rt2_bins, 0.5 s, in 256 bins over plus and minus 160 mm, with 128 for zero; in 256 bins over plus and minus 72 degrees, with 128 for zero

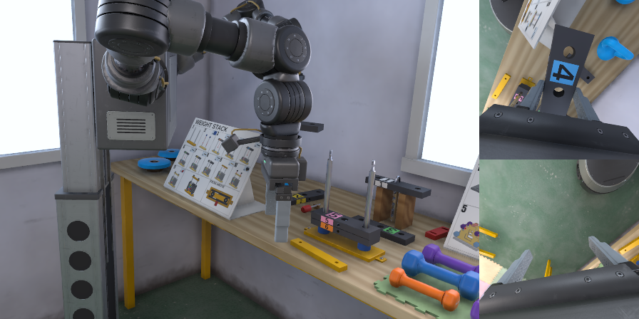R 355 -550 1015, 0 0 -100, 0 100 0, 110. L 512 176 1073, 1 4 -100, 55 83 4, 56. Base. Camera 233 -1264 1308, 7 97 -25, 100 -7 3

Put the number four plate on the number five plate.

0 128 128 128 128 128 128 0 136 109 142 127 129 136 146 128 128 128
